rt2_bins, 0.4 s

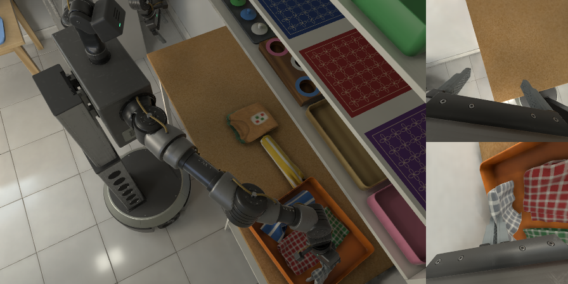R 349 -928 965, 3 -58 -81, 1 81 -58, 3. L 443 341 995, 39 -16 -91, -59 -80 -11, 110. Base. Camera -63 -752 2175, 27 35 -90, 82 -57 2

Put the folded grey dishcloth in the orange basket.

0 128 152 105 144 132 127 255 128 128 128 128 128 128 0 128 128 128
